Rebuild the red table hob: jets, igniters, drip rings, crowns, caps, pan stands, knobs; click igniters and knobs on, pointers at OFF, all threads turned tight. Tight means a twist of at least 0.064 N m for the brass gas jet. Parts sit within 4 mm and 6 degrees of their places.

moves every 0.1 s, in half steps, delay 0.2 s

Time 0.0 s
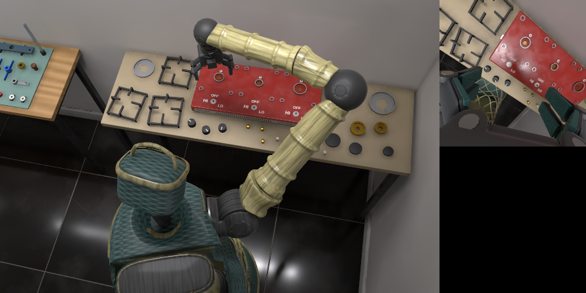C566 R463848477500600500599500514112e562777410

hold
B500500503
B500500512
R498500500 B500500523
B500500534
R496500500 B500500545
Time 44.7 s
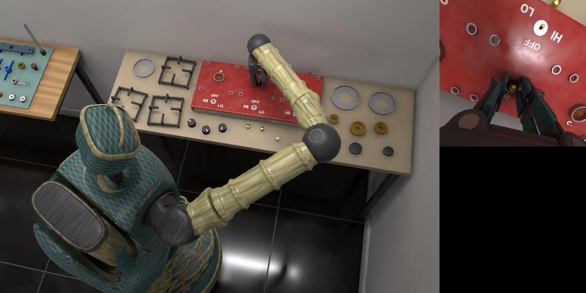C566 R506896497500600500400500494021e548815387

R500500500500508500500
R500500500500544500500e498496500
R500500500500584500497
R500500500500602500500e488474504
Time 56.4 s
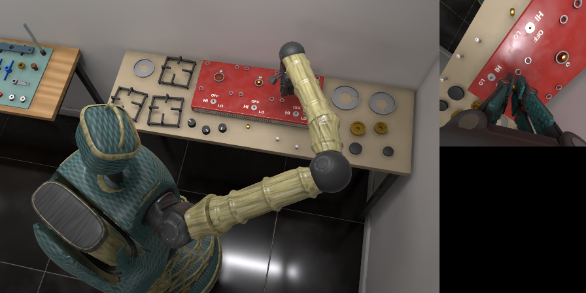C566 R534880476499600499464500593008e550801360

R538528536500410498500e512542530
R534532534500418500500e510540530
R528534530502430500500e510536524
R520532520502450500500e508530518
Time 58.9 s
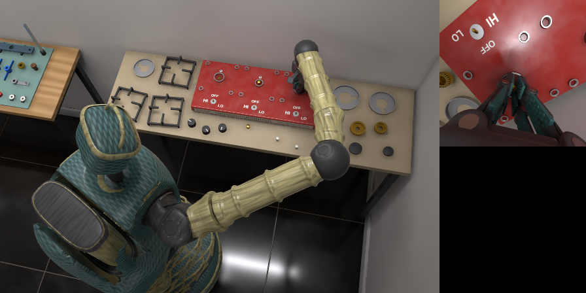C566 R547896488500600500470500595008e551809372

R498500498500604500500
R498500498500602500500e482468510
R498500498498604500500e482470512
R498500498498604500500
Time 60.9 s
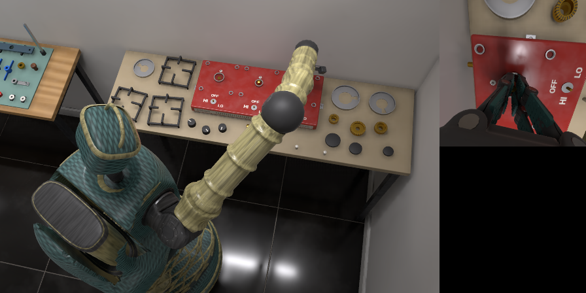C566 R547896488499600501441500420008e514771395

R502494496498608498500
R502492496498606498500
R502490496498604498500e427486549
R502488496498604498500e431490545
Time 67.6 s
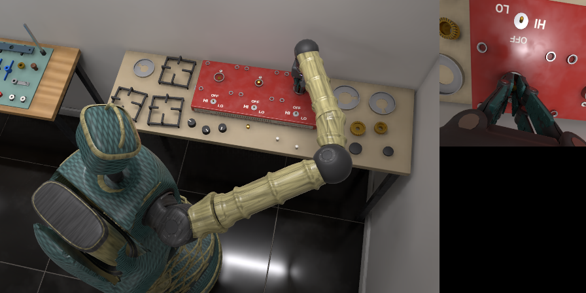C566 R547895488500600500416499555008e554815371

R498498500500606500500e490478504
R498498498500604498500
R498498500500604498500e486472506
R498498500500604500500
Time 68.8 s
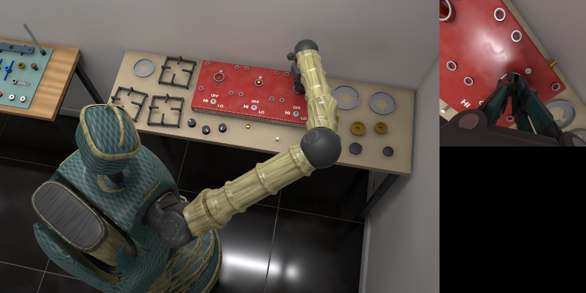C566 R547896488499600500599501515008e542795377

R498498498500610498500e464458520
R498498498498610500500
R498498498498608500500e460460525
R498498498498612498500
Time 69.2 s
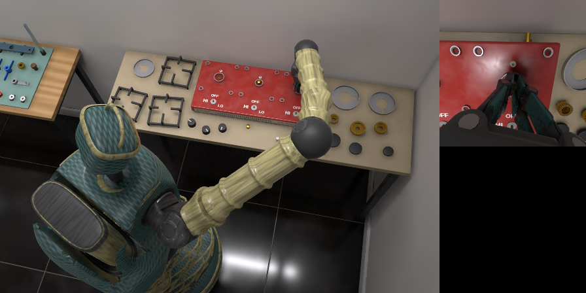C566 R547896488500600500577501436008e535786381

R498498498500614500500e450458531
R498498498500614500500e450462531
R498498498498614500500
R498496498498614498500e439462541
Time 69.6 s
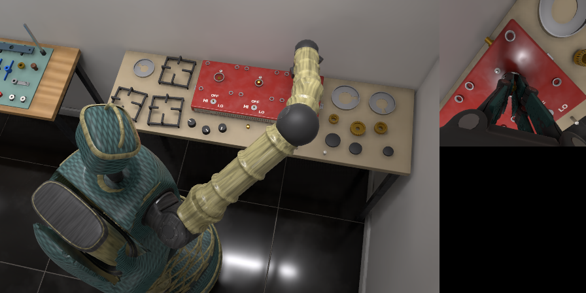C566 R547896488499600501501501400008e525777387

R498496498498616498500
R498496498498614500500
R498496498498614498500e431472547
R498496498498614498500
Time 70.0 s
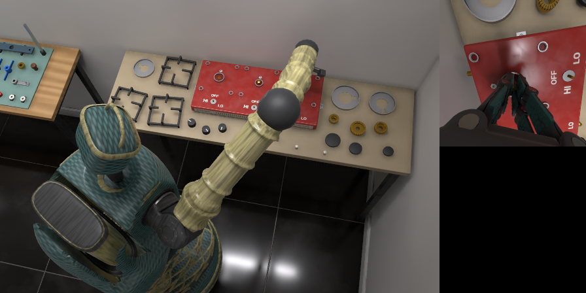C566 R547896489499600500424500435008e511770397

R498496498500614498500
R498496498498614498500e425486553
R498494498498600498500
R498494498498556498500
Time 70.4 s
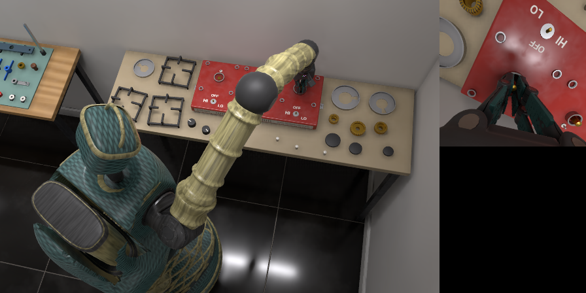C566 R547896489499600500402499518008e496766407

hold
R498494498500502500500
hold
R498494498498498500517
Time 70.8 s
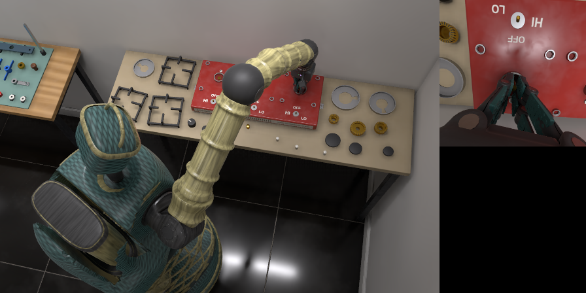C566 R547896489500600500409500542008e491766411

hold
R498496500500498500500
R500500500
R500502500500486500500
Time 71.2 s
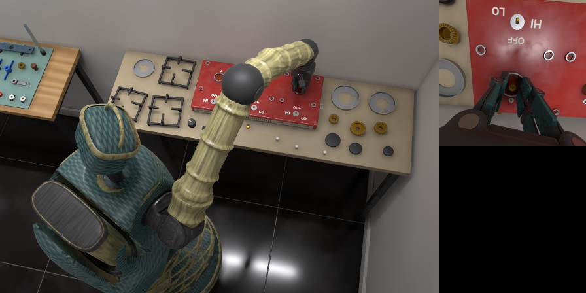C566 R547895488500600500409500541026e491765411

R500500500500444500500e536504474
R500500500500408500500
R500500500500394502500e567512453
R498500500498392502500e571516451
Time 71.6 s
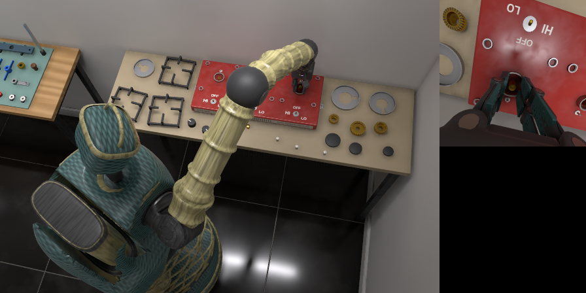C566 R547896488500600500400500504026e497766406

R500500500500392500500
R500500500500392500500e565524455
R498500500500394502500
R500500500500392502500
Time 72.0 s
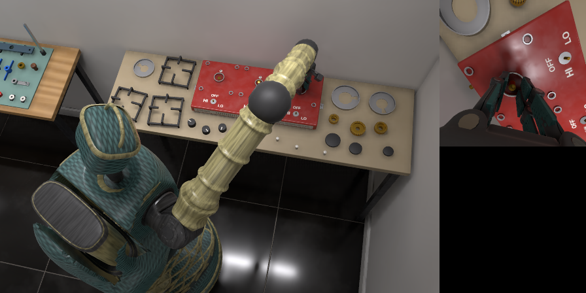C566 R547895488500600500430500428025e512770396

R500500500500392500500e559534461
R498500500500392500500
R498500500500392502500e554540467
R500500502500392502500
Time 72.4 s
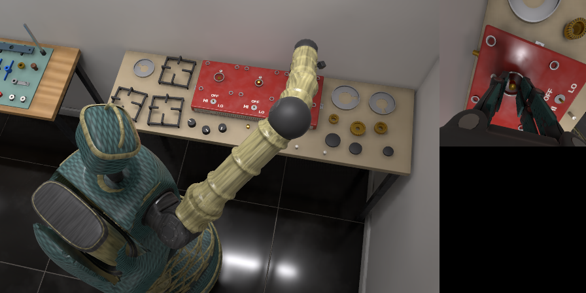C566 R547895488500600500506500400026e525777387

R500500500500392500500e546542473
R498500500500394500500
R498500500500394502500e540542477
R498500500500392502500
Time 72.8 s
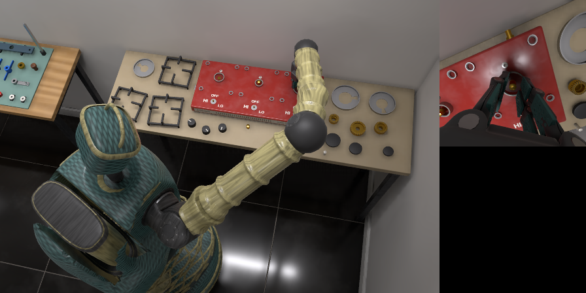C566 R547895488500600500577500437025e535786381

R500502500500392500500e534542480
R498500502500392500500
R498500500500392500500e528540484
R498500500500392500500
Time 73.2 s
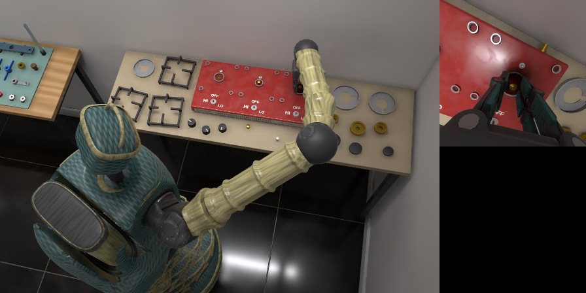C566 R547895488500600500599500514026e542795376

R500500500500394500500e524536488
R500500502500398502500
R500500500500398502500e518530490
R498500500500396500500e518532490
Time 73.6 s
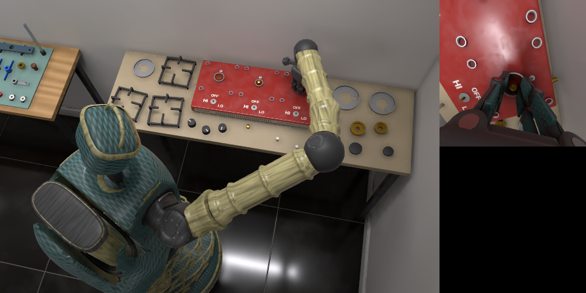C566 R547895488500600500558500582025e548803374

R498500500500398500500
R498500500500398500500e514528494
R498498500500396500500
R500500500500396500500e512528494
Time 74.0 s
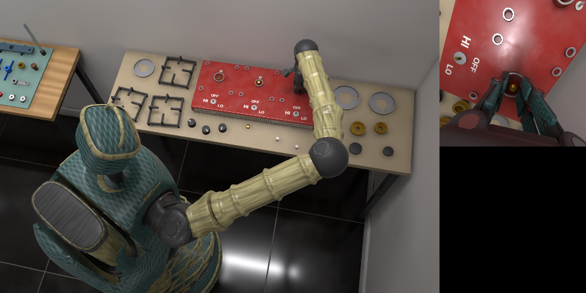C566 R547895488500600500482500598025e551809372

R500500500500398500500
R500500500500398502500e512526496
R498498500500398502500
R500500500500398500483e510524496
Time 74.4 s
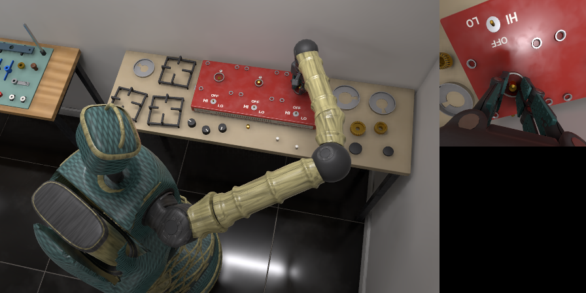C566 R547895488500600500417500556025e554815371

R498502500500424500500
R498500500500466500500
hold
R498498500500500500497
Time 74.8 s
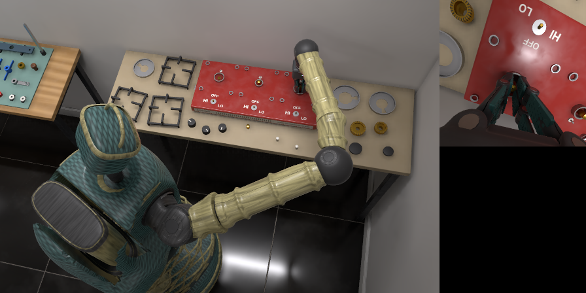C566 R547895488500600500400500506009e555818370

hold
hold
R498498500500528500500
R498498500500570500500e494486502
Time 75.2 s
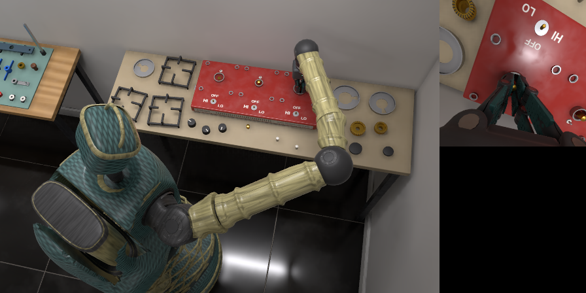C566 R547895488500600500400500506008e555818370

R498498500500594500500
R498498500500602500500e490476504
R498498500498602500500e492480504
R498498500498600500500
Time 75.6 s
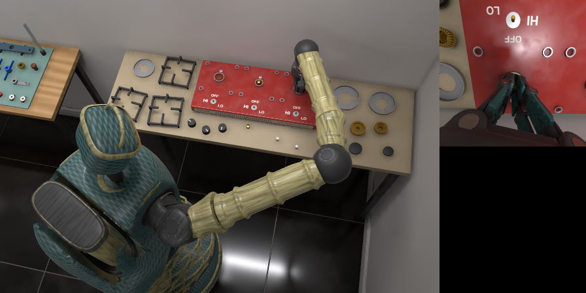C566 R547895488500600500423500564008e553814371

R496498498500602498500e488474506
R496498498500602498500
R498498498500602500500e486472506
R498498500500602500500
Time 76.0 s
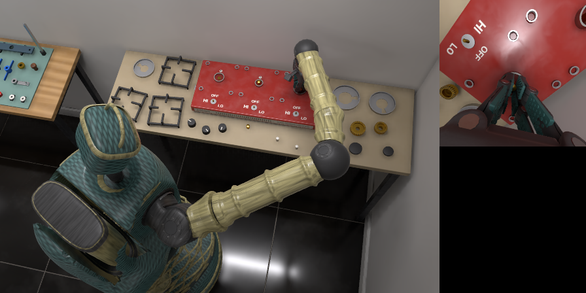C566 R547896488500600500490500600008e551809372

R498498500498604500500e484472510
R498498500498606500500
R498498498500606500500e480466510
R498498498500606498500e480468510
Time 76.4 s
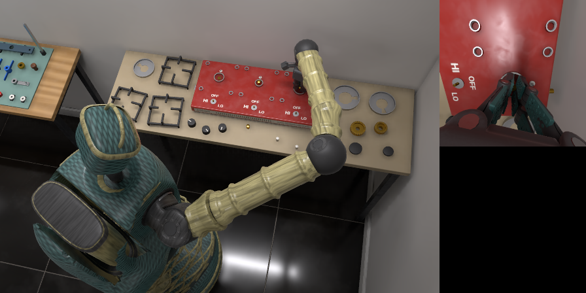C566 R547896488500600500565500576008e547802374

R498498498498606500500
R498498498500606500500e474464516
R496498500498606498500
R498498498498608500500e470462520
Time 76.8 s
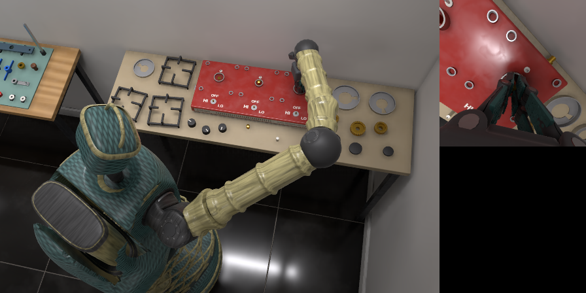C566 R547896488500600501600500505008e542795376

R498498498500610500500
R498496498500610500500e464460522
R498496498498610500500
R498496498498612500500e454458529
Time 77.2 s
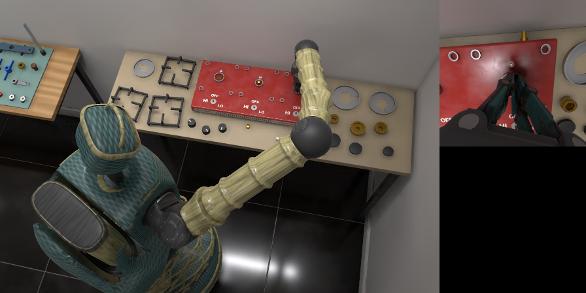C566 R547896488499600501571501429008e535786381

R498496498498612498500e452460531
R498496498498612498500
R498496498498610500500e444462537
R498496498498612500500e444464537
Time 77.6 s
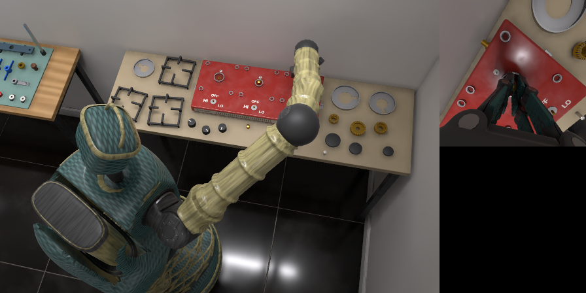C566 R547896488500600500493500400008e524777388

R498496498498612498500
R498496498498612498500e433468545
R498496498498610498500
R498494498500598498500e437478541
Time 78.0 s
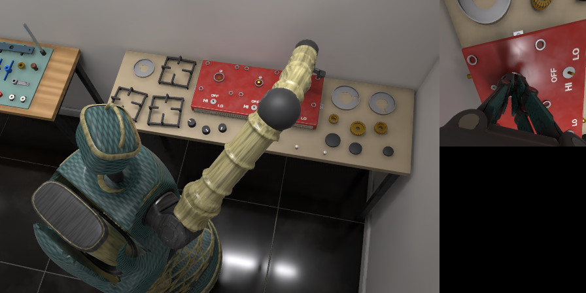C566 R547896489499600500420500440008e512770396

R498494498498576498500
R498494498498560500500
R498494498500554500500e452490533
R498494498500542498500e448490535
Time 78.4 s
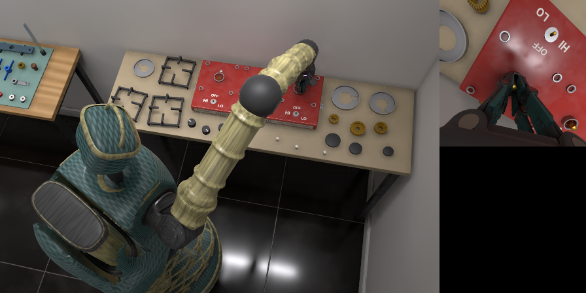C566 R547896489499600500400499498008e501767404

R498494498498520498500
hold
hold
R500496498500500500518
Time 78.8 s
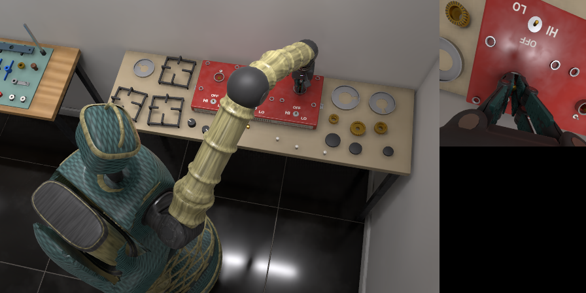C566 R547896489500600500401500517008e494766409

hold
R498496498
hold
hold
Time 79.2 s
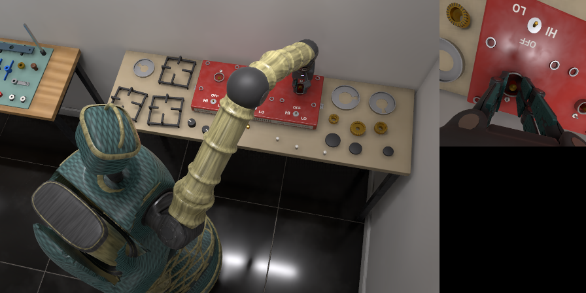C566 R547895488500600500402500517026e494765408

hold
hold
R500490500e488496506
R498480500498498500500e478492508
R496468500498494500500e472486502
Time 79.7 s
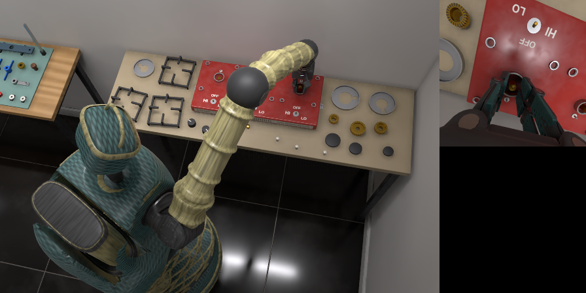C566 R547895488500600500401500517026e493765409

R492460496500488500500e478480490
R486454490500476500500
R476450484500462500503
R464456476500442500500
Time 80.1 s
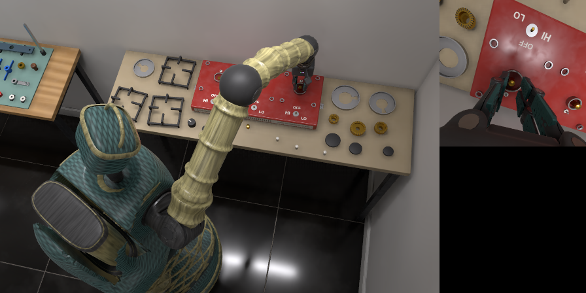C566 R546888488500600500400500510026e489761406

R452466471500424502503e519468430
R444478465498410502500e533476424
R440488463498402502500e537482424
R438496463500400502500e539488426
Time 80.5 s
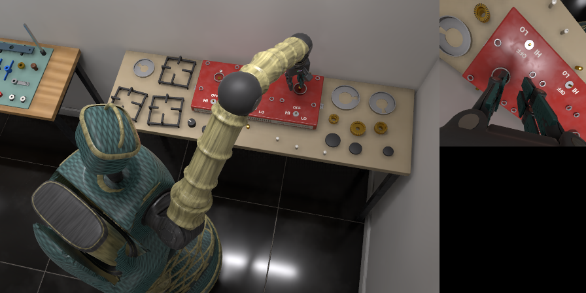C566 R537879482500600500408500461030e492754392

R436500461500400502504e545496429
R438502461500400502500e549502433
R438506461498398502500e551508439
R436510461498398502500e553516443
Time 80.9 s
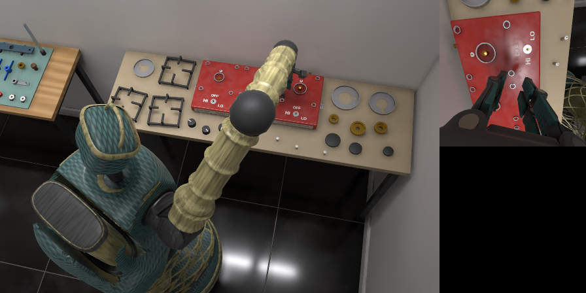C566 R523878473500600500461500408034e501752376

R436514461500398502500e553522447
R438520461500398502500e553526455
R438526461500402502503e552530465
R440534463498406502503e550534477
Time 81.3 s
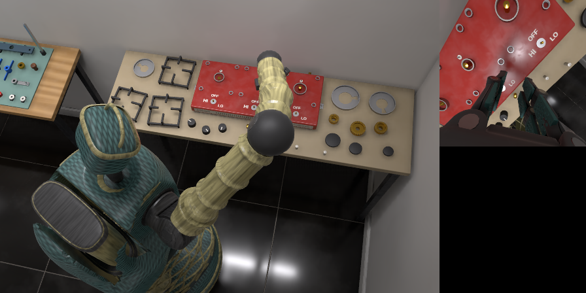C566 R509881464500600500539500408034e512756365

R446540467498414500500e546536489
R456544473500428500500
R466542480500444502500
R476536486500462502500
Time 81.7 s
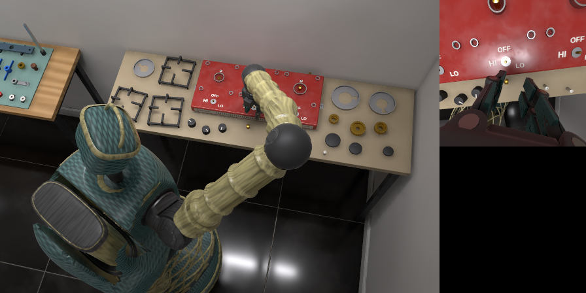C566 R497889457501600500589499454037e521763362

R484528490500478502500
R492516496500490500500
R498508498500496500500
hold
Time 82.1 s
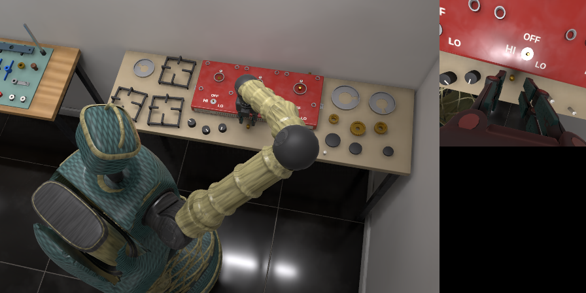C566 R493896454500600500598500478037e524766364

hold
hold
R498500500
hold
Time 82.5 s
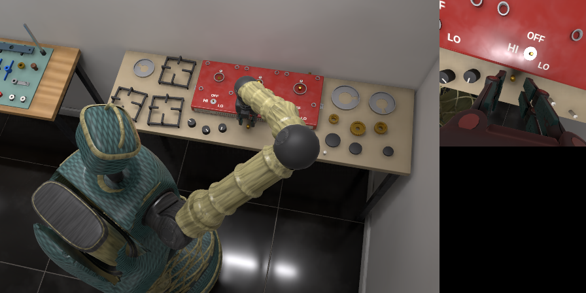C566 R493897454500600500598500479037e524766364

hold
R500516500500500500491e508510510
R500534500500500500485e508514520
R500544500e504514528
R498544498e504514530
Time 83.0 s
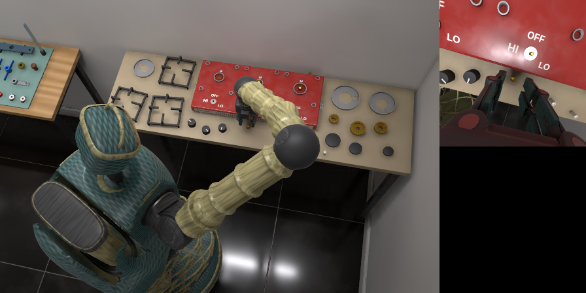C566 R493899453500600500598500479027e525768366

R498538498e502512526
R500530500e500508522
R500516500e500506512
Re500502504
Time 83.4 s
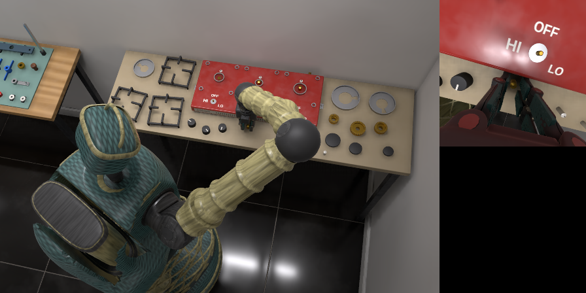C566 R493909453500600500598500479022e525770372

hold
R500498500500500500486
hold
hold
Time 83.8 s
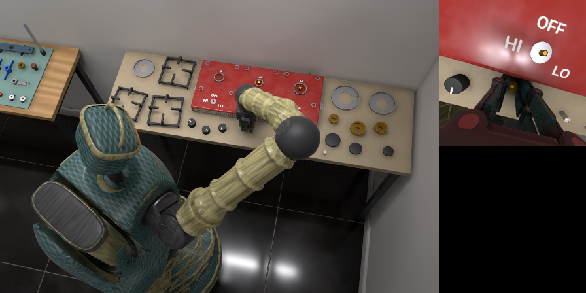C566 R493910453500600500598500479022e526771372

hold
hold
hold
R498490500
R498480500
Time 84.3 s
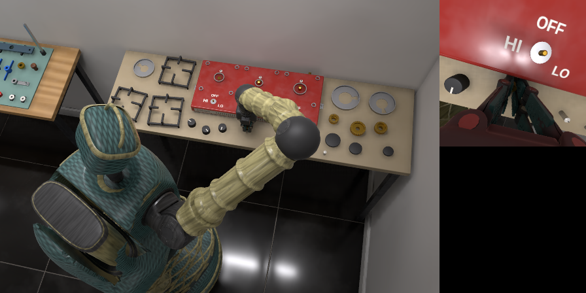C566 R493910453500600500598500479008e526771372

R500466500
R500452502e498488468
R498438502500496500500e498488462
R496432506500490500500e498488462
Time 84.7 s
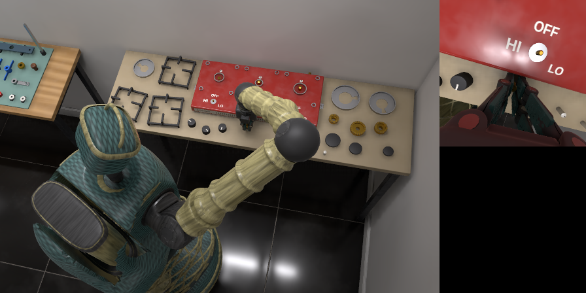C566 R493904453500600500598500479008e525768367

R494432512500478500500e502494468
R490438520498462500500e508504480
R486450530498442500500e518518498
R480462538500424500500e526530514
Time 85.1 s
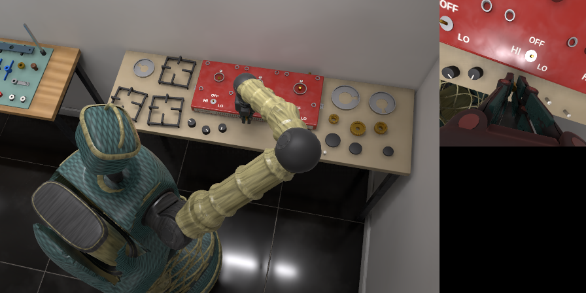C566 R492889455500600500600500492008e525767360

R477476546500410500500e530538530
R473486550500400502500e529544542
R471492554500396502500e525546546
R471494552500396500500e523548550
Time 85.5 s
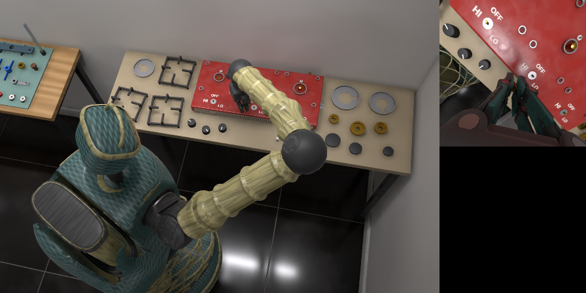C566 R487882464500600500586500551008e531775366

R471498550500394500500e521548552
R473500552502394502500e517546552
R473502552502394502500e513548552
R471504552500394500500e509548554
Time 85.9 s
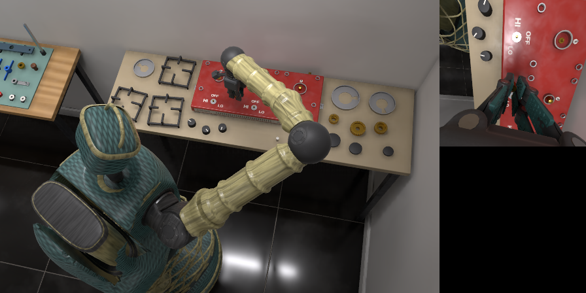C566 R481880475500600499523501597008e536785377

R471506552500394500500e507548556
R471506552500394502500e505548554
R471510550502394502500e501548554
R471514550502394502500e499548554
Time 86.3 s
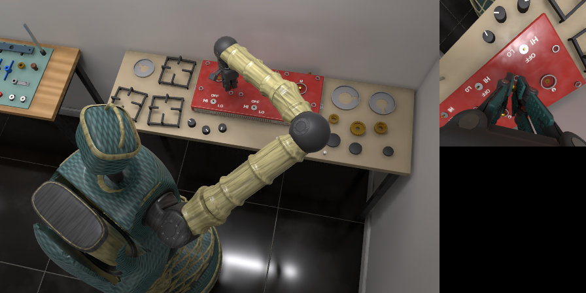C566 R475881487500600499444501583008e537796390

R473516550502398500500e497548554
R473522548502400500500e495550552
R475526542500410500500e493548548
R480528536500422500500e493542542
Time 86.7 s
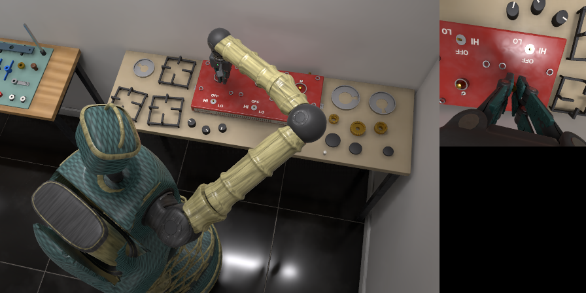C566 R469884498500600500402500518008e536807403

R484526528502442500500e494532532
R490524518502460500500
R494516510500478500500
R498508506500490500500
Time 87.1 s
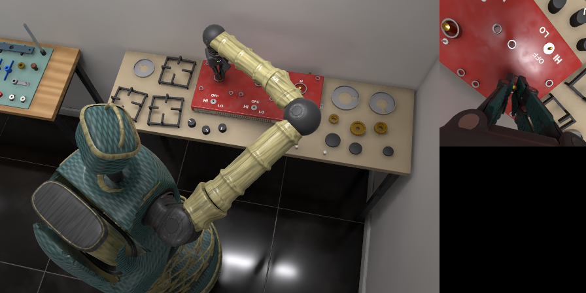C566 R465890505500600500406500466008e535814410

hold
R500500500
R500500498
hold
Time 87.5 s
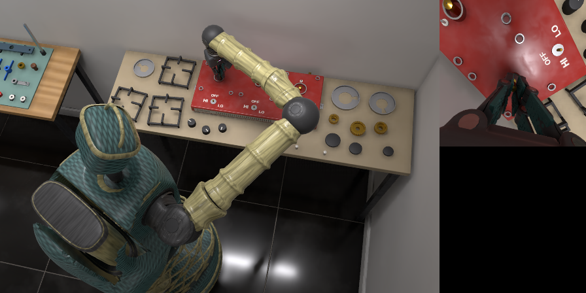C566 R465892506500600500409500459008e534815411

R500500500
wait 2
R498508500
R496518502
R498520502
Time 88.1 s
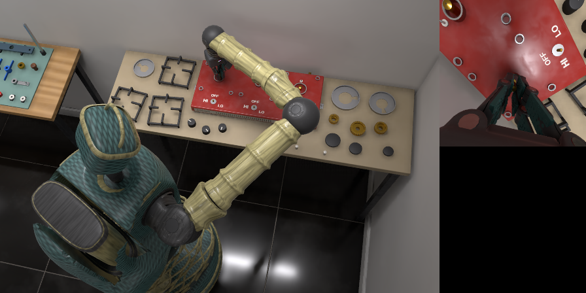C566 R465892506500600500409500459008e534815411

R500514500500506500500
R500506498502544500500e500496498
R500504500500584500500
R500504500500600500500e488474500
